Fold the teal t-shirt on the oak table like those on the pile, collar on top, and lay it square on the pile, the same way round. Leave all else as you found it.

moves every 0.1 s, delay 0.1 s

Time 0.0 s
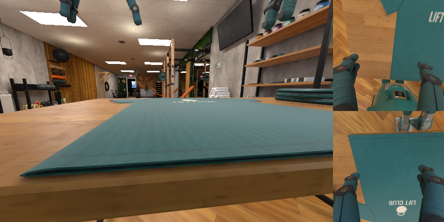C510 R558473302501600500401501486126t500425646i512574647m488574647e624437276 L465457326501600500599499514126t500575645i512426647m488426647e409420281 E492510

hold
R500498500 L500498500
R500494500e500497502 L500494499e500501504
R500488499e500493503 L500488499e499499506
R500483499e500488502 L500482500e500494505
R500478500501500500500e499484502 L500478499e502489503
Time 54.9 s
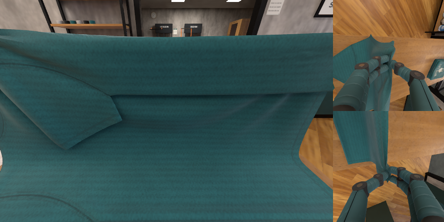C530 R572496304500593537500463593000t500492645i512508646m488508647e633447238 L418494303500593538500462593000t500510646i512493647m488493646e368440227 E500530

hold
hold
hold
hold
hold
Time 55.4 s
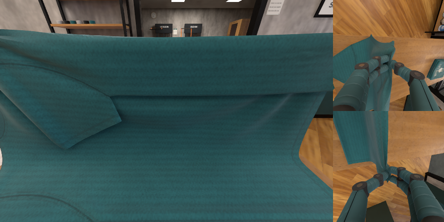C530 R572496304500593537500463593000t500492645i512508646m488508647e633447238 L418494303500593538500462593000t500510646i512493647m488493646e368440227 E500530

hold
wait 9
R500502504 L500502504
R500504508 L500505508
R500506511499500500500 L500507511499500500500
R500507512 L500507512
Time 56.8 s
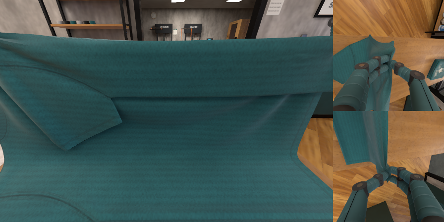C530 R572498306500593537500463593000t500492645i512508646m488508647e632448239 L418495305500593538500462593000t500510646i512493647m488493646e368440228 E500530

R501507513 L500507512
R501507513499500500500 L500507512499500500500
R500508514 L500508514
R500509515 L499510515
R500510516500500500500 L499511516499500500500
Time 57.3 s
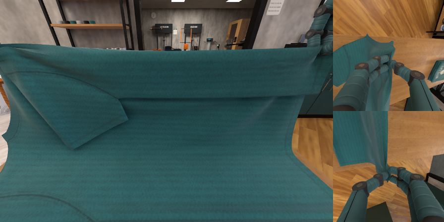C530 R572502313500594535500465594000t500492645i512508646m488508647e631451245 L419499313500593536500464593000t500510646i512493647m488493646e370441235 E500530

R500510516499500500500 L500510516
R501511517 L500511517
R501512518499500500500 L500512517499500501500
R500513518 L500513517
R500513518499500500500 L500514518499500500500
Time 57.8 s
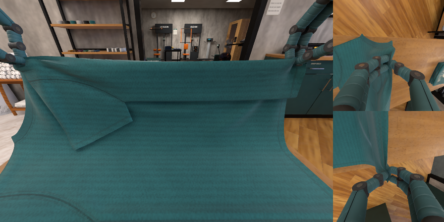C530 R573508323500594534500466594000t500492645i512508646m488508647e628455252 L418506322500594534500466594000t500510646i512493647m488493646e372444243 E500530

R500513519 L500514519
R500514519 L500514519499500500500
R500515519499500500500 L500516518e509504516
R501515519 L500516518499500500500
R500515519499500500500 L500515519
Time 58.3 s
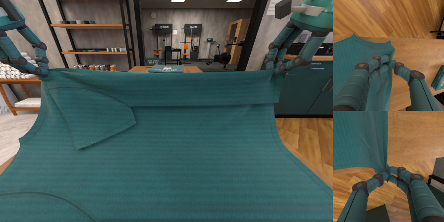C530 R572516333500595532500468595000t500492645i512508646m488508647e624461259 L418514332500595532500468595000t500510646i512493647m488493646e376447252 E500530

R500516519e490506511 L499516519499500500500
R500517519 L499517518
R500517518500500500500 L500518517
R500521517 L500521516
R500519517 L500520517
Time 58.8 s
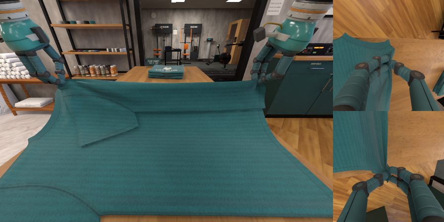C530 R572527343500595530500470595000t500492645i512508646m488508647e618466265 L418524342500595530500470595000t500510646i512493647m488493646e382453260 E500530

R500518517 L500519516500500501500
R501519516500500500500 L500519516
R501519515 L500519516500500500500
R500519515 L500519515
R500517516500501500500 L500518514500500500500
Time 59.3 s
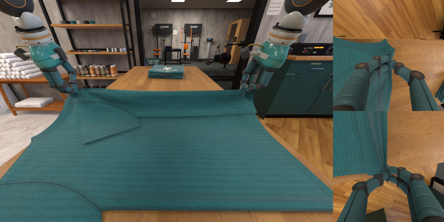C530 R573537352500595530500470595000t500492645i512508646m488508647e612472270 L418534351500595530500470595000t500510646i512493647m488493646e388460268 E500530

R500516516 L500517515
R500515515500500500500 L500514515
R500514514 L500514514499500500500
R500512514 L500512514
R500510514 L500511513501500500500
